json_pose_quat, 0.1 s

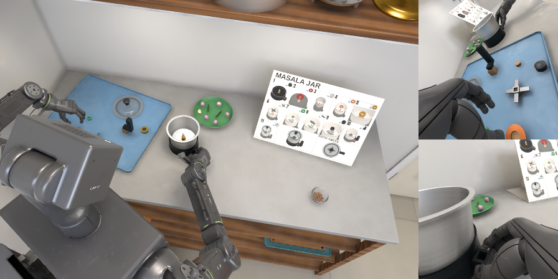R 524 131 24, 18 68 -71, 97 -25 0, 16, tips 12 24 105, 20 52 105, 5 52 105, -8 36 47, -18 35 43. L 302 572 84, 2 -2 -100, -81 59 -3, 33, tips 13 -17 104, 20 -62 106, 5 -62 105, -8 -34 56, -18 -33 50. Base. Camera 43 -269 1082, 45 31 -83, 62 -78 5
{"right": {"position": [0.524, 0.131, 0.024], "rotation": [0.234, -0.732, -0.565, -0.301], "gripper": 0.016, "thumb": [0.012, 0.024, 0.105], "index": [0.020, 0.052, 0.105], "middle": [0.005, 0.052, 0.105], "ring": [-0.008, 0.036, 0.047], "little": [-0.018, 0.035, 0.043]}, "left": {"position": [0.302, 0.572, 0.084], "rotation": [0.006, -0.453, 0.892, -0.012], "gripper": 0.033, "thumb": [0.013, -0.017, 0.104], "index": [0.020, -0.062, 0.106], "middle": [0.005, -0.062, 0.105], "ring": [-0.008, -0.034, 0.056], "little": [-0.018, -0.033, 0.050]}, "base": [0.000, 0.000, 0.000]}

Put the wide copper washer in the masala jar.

{"right": {"gripper": 0.001, "thumb": [0.014, 0.041, 0.099], "index": [0.018, 0.042, 0.102], "middle": [0.004, 0.043, 0.101], "ring": [-0.008, 0.037, 0.047]}, "left": {"position": [0.295, 0.585, 0.068], "rotation": [0.002, -0.452, 0.892, 0.000], "thumb": [0.013, -0.016, 0.104], "index": [0.020, -0.063, 0.105]}}
